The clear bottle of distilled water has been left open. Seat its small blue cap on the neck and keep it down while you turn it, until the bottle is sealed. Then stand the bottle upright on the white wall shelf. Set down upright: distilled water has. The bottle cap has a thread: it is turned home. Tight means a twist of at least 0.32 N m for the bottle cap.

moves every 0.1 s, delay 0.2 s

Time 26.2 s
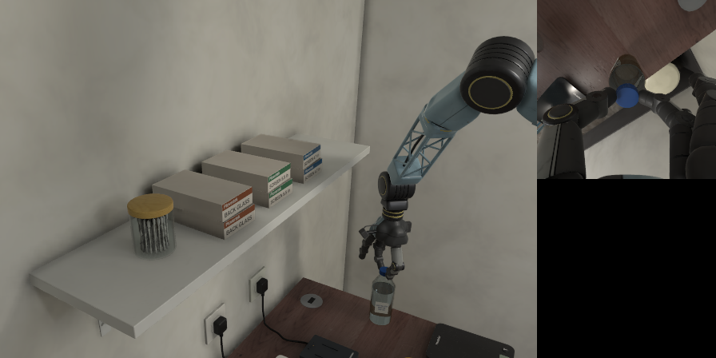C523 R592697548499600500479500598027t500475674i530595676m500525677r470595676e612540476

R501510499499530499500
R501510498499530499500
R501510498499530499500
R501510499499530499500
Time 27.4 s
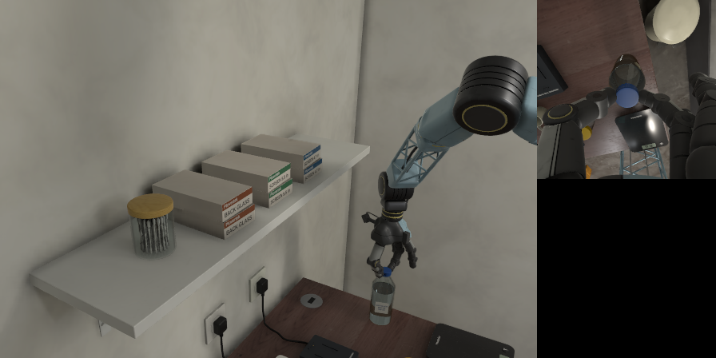C523 R591697548500600501583500556027t500475674i530595676m500525677r470595676e605548466

R500510499499521500500
R501510499499520500500
R501510498500520499500
R501510498500519499500
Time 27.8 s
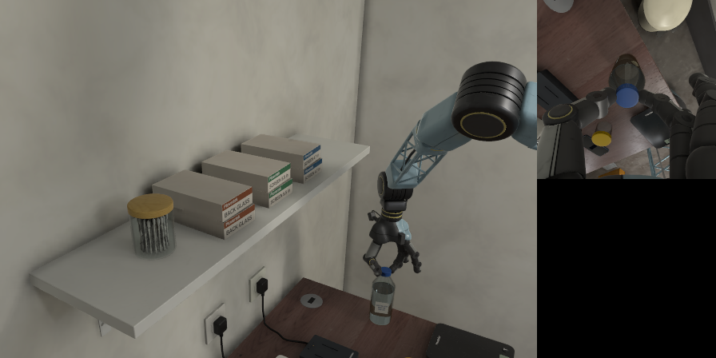C523 R591698548500600501595499530027t500475674i530595676m500525677r470595676e604550464

R500510498499514500500
R499501501500497500500
hold
hold
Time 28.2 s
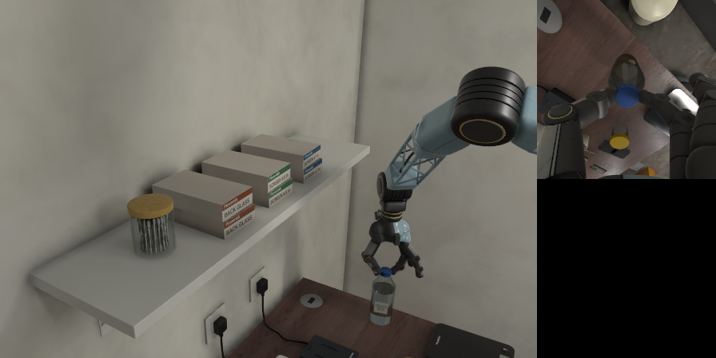C523 R591698548501600501600499508028t500475674i530595676m500525677r470595676e603552462

R501502499
hold
hold
R500498500
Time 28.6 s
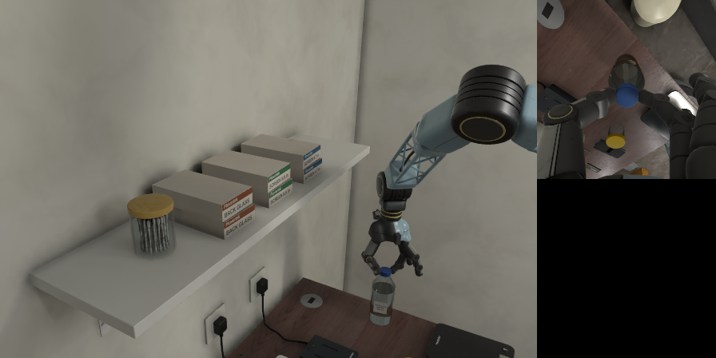C523 R591697548501600501599499515027t500474674i530595676m500525677r470595676e604551462

R500493500
R500485501
R500477501
R500468500e504481492
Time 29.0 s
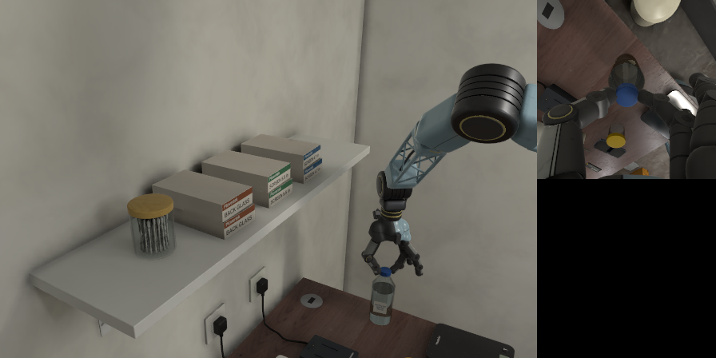C523 R591697548501600501599499514028t500474674i530595676m500525677r470595676e604550462

R500461499499500501500e505477490
R500454498
R500450498500499501500
R500447497501498500500
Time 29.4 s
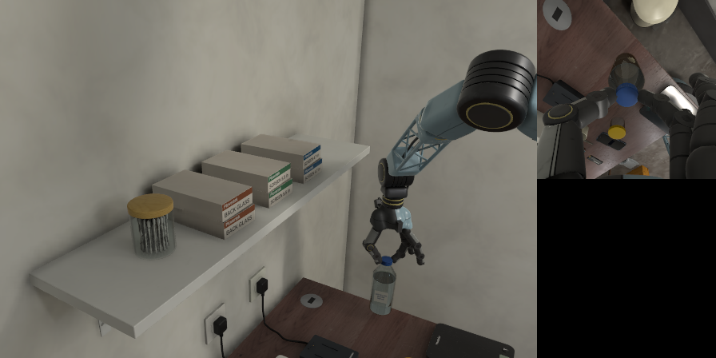C523 R591685548501600501599499514028t500474674i530595676m500525677r470595676e605543459

R499446496501498500500e511468481
R499444495502497500500e512468478
R499442495503497500500e515467477
R499441493503496501500e517466477
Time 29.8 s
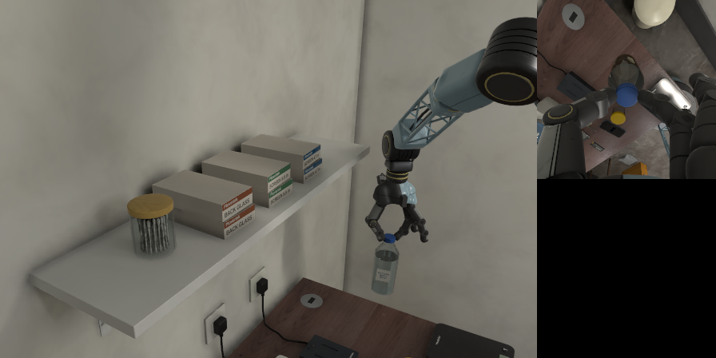C523 R591664547499600502599500516028t500474674i530595676m500525677r470595676e610529453

R500441493503496501500
R499441493503496500500
R499441493503497500500
R499441493502496500500e519473478
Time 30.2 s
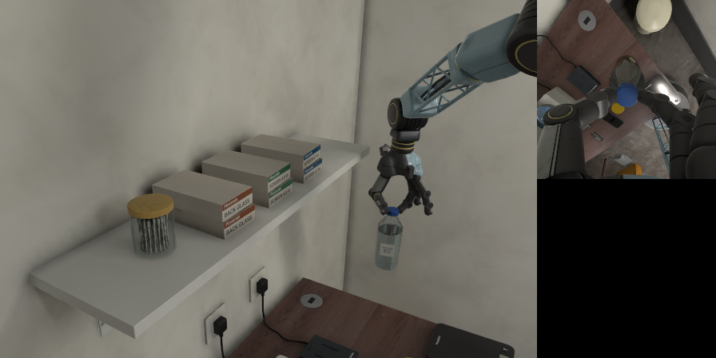C523 R591641544498600506598501521028t500474674i530595676m500525677r470595676e617514443

R499441493503496500500
R499441492503496500500
R499441492503496500500
R499441493503496501500
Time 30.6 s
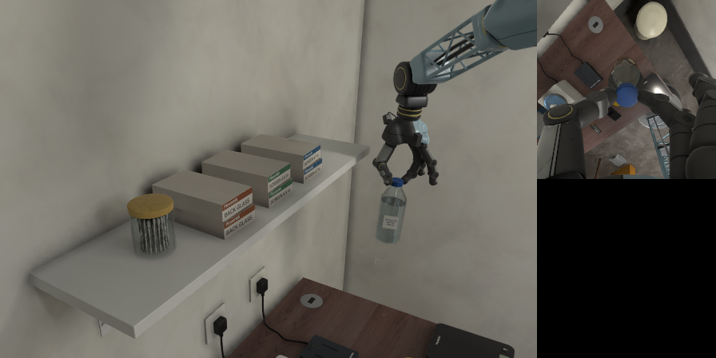C523 R590617541497599510596500526028t500474674i530595676m500525677r470595676e625502433

R499441493503497501500e521480483
R499441493503497500500
R498441492503496500500
R498441493503496500500
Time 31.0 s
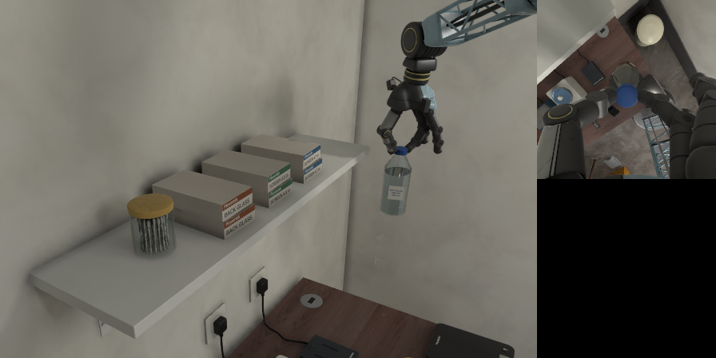C523 R590593538495599515595500531028t500474674i530595676m500525677r470595676e635492426

R498441494502496501500
R494443496503496501500e516489494
R489445499503496500500
R480451502503496500500
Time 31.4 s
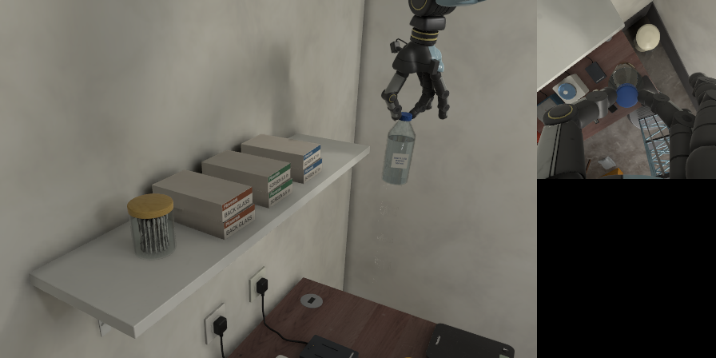C523 R589569535493598518593499536028t500474674i530595676m500525677r470595676e645484421

R473458508502497500500
R466468514502498501500
R459477518
R453486521501499501500
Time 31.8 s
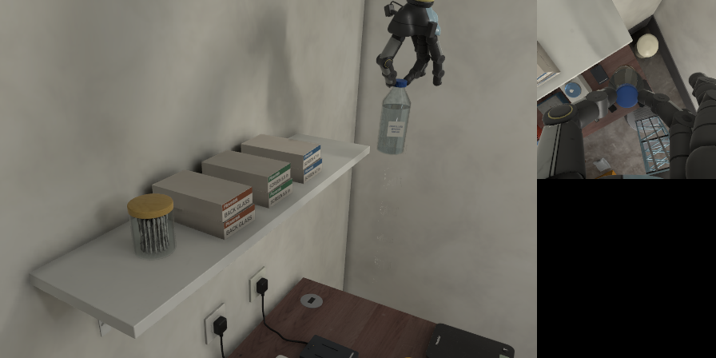C523 R582549536492597522591498541028t500474674i530595676m500525677r470595676e646484422

R451494523
R454503523e469531537
R460509521499500501500
R467513518497500500500
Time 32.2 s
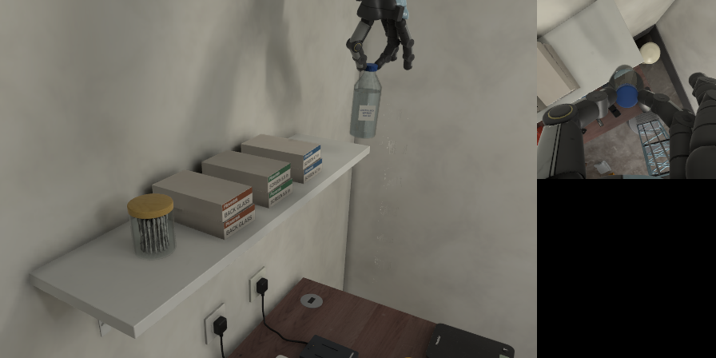C523 R563543544492597523591497542028t500474674i530595676m500525677r470595676e635493435

R474514515495499499500
R483514511494499499500
R490513506495500499500
R496510502497500499500
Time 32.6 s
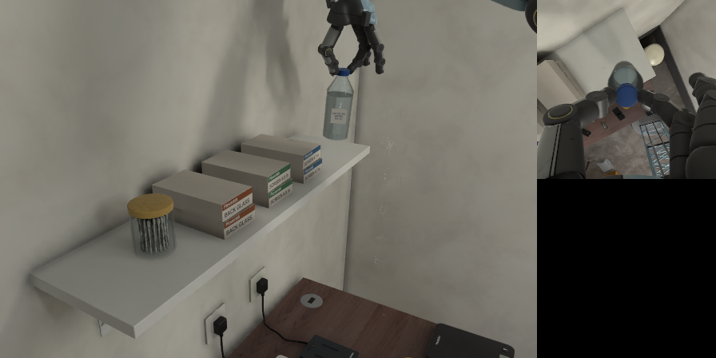C523 R549548552494598519591497542027t500474674i530595676m500525677r470595676e625505452

R499507500
R501503500499500501500
hold
R501498500
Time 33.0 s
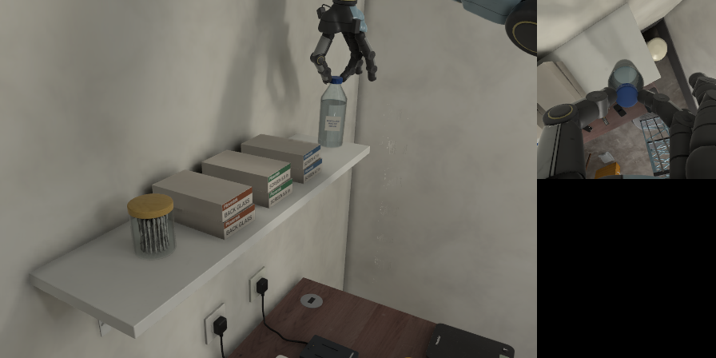C523 R546553554496599515590497543027t500474674i530595676m500525677r470595676e623510459

hold
Rt500526489i500499500m500457478r500499501
R501501500t500521492i500498501m500464484r500498501
R501503500t500516495i500498501m500472489r500497501
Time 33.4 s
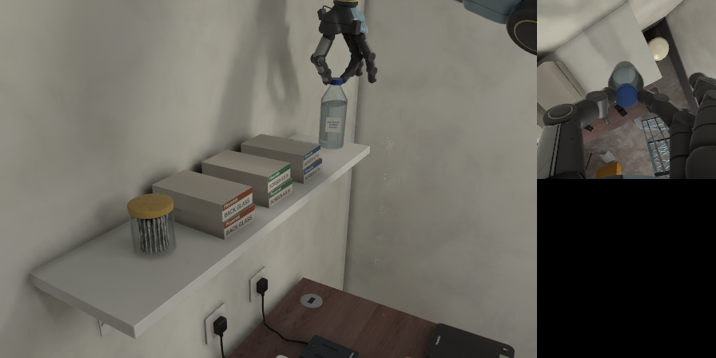C523 R546553554495599514590499543027t500474674i530595676m500525677r470595676e623510458

R501504500t500512497m500478493r500498501
R501504499t500510497m500482494
R501504499t500509497i500501500m500485495r500501500
R501504500t500508498m500487496
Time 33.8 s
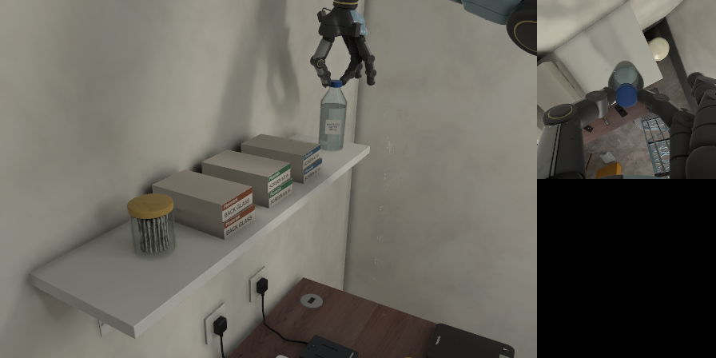C523 R546555554495599514590499543029t500473675i530593677m500525677r470593677e623510458

R500505500t500505499m500491498
R500505500m500492498
R501498500t500505499
hold
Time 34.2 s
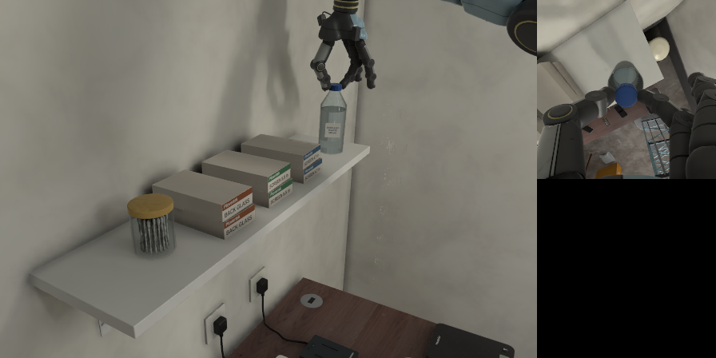C523 R546557554495599514590499543030t500472675i530594677m500525678r470594677e623510457

hold
hold
hold
hold
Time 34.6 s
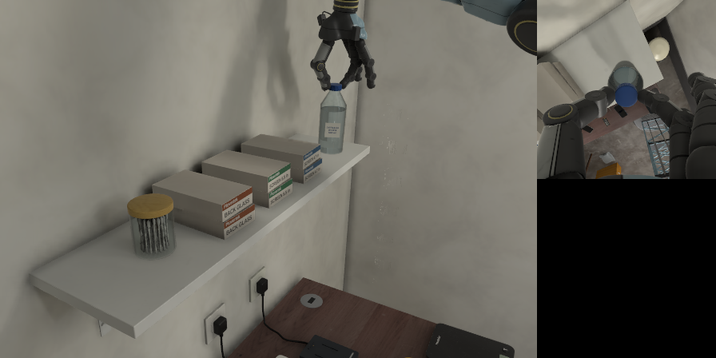C523 R546557554495599514590499543030t500472676i530594677m500526678r470594677e623510457

R500501500t500504499m500494498
Rt500501500m500499500
Rt500499500m500501500
hold
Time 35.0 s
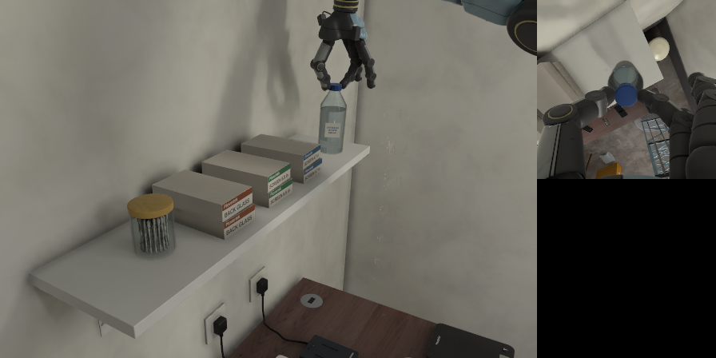C523 R546557554495599514590499543030t500472676i530594677m500526678r470594677e623510457

Rt500499500m500501500
Rt500498500m500501500
Rt500496500m500504500
Rt500491500i500513493m500507500r500513493
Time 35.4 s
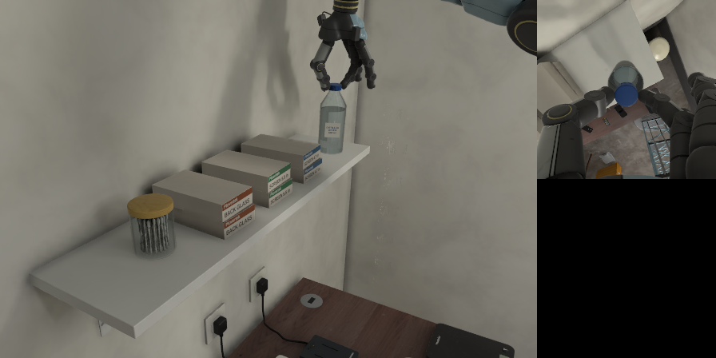C523 R546557554495599514590499543034t500470676i530594677m500527678r470594677e623510457

Rt500490500i500517491m500510500r500519489
Rt500490500i500517490m500510500r500520488
Ri500516489r500518488
Ri500514490r500513490
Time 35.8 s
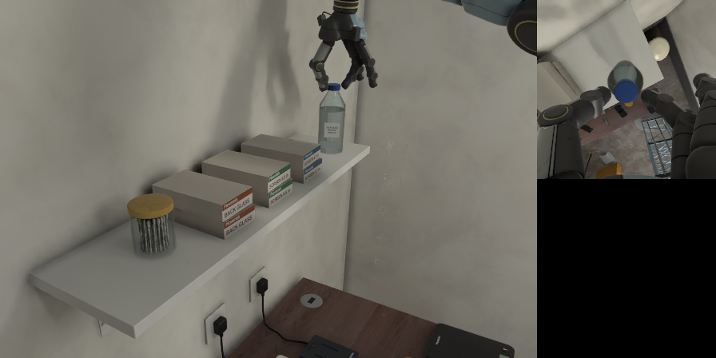C523 R546557554495599514590499543047t500463676i530604672m500534679r470604672e623510457

Ri500511491r500508493
Rr500504496
Ri500503497r500503498
hold
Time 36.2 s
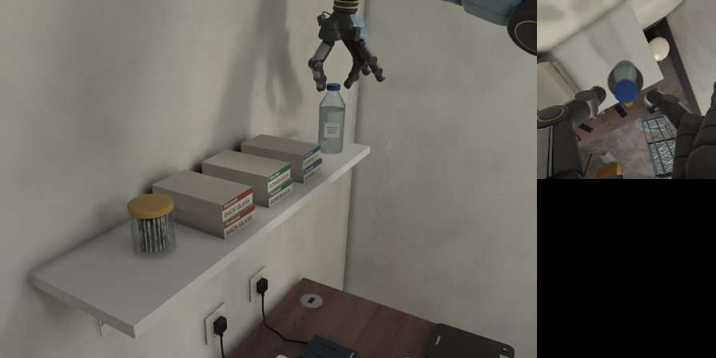C523 R546557554495599514590499543059t500458676i530621660m500540679r470622659e623510457

Ri500501499
hold
R501497499
R501490497
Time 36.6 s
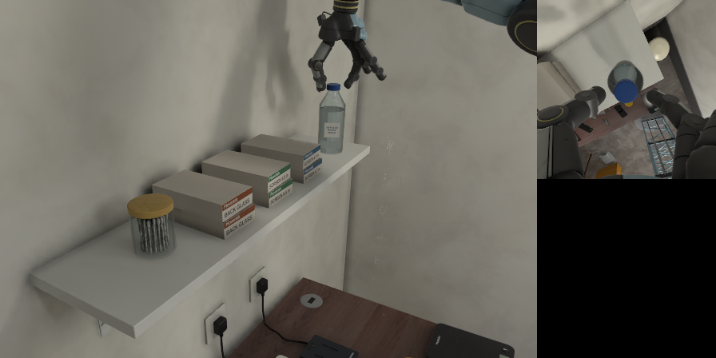C523 R546557554495599514590499543060t500457676i530624657m500540678r470625657e623510457

R503482494
R508475490
R516472486
R528475481
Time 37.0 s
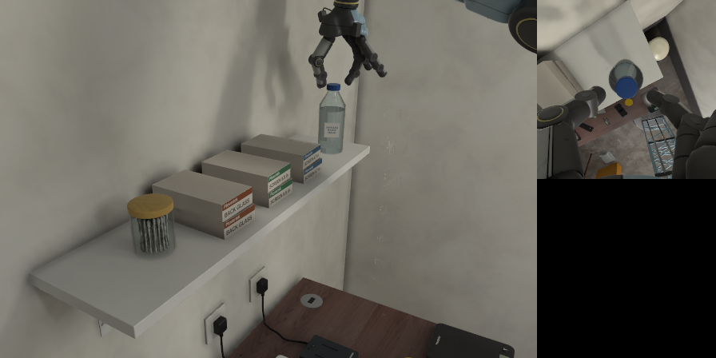C523 R546553552495599514591499542060t500457676i530624657m500540678r470625657e624509457

R538482477500500499500e520469461
R543486475e523469457
R542489477
R538491480500500499500
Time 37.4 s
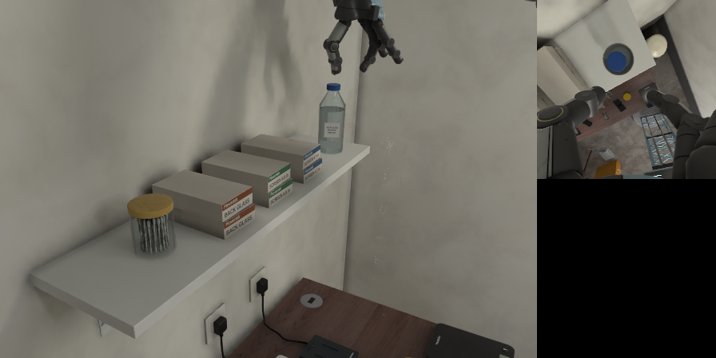C523 R557544545495599514590499543060t500457676i530624657m500540678r470625657e630498446

R532492484
R522495488
R513497492
R506499497
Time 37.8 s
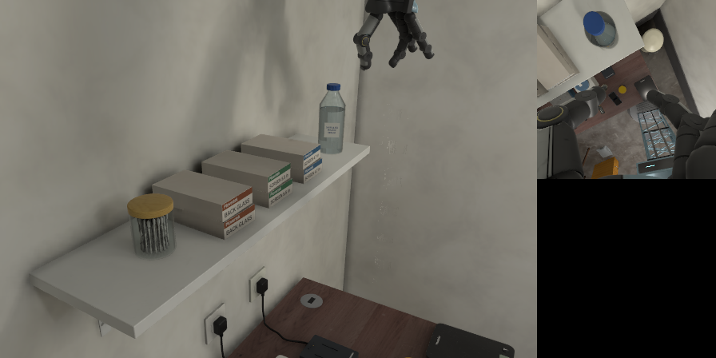C523 R572540537494599514590499543060t500457676i530624657m500540678r470625657e641487433

hold
hold
R500500500
hold
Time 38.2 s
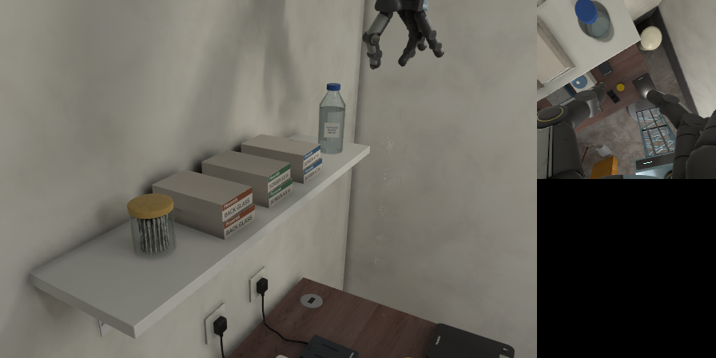C523 R576539535495599514590498543060t500457676i530624657m500540678r470625657e644485430

hold
hold
hold
hold
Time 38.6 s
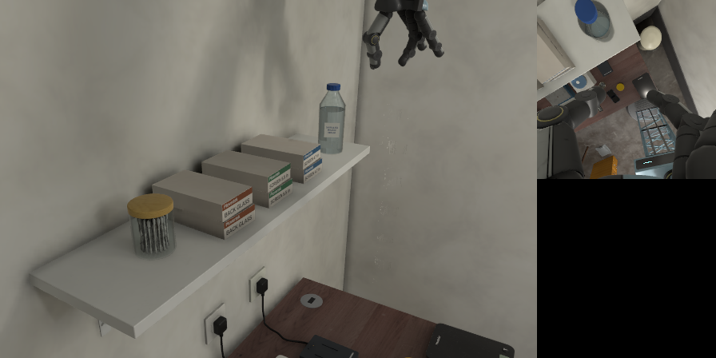C523 R576539535495599514590498543060t500457676i530624657m500540678r470625657e643485430

hold
hold
hold
hold
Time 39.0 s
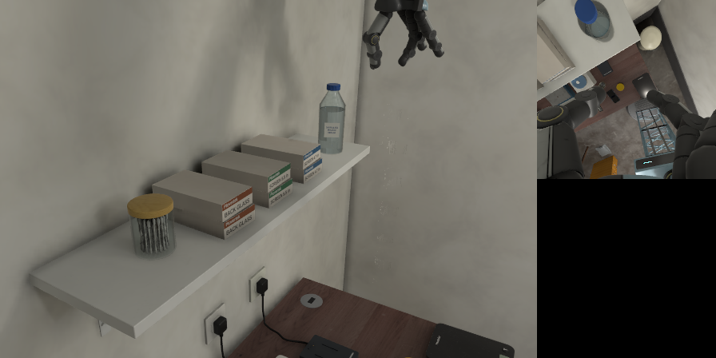C523 R576539535495599514590498543060t500457676i530624657m500540678r470625657e643485430

hold
hold
hold
hold
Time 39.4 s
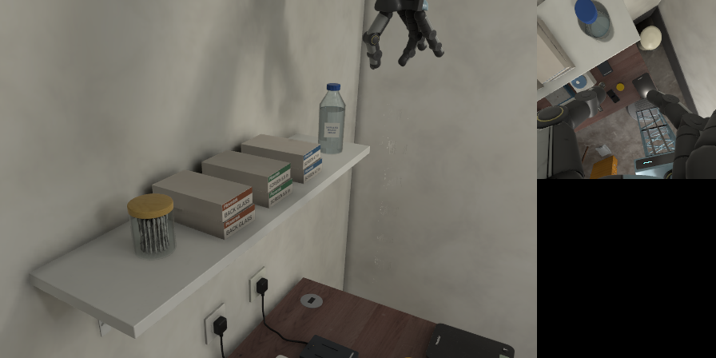C523 R576539535495599514590498543060t500457676i530624657m500540678r470625657e643485430

done
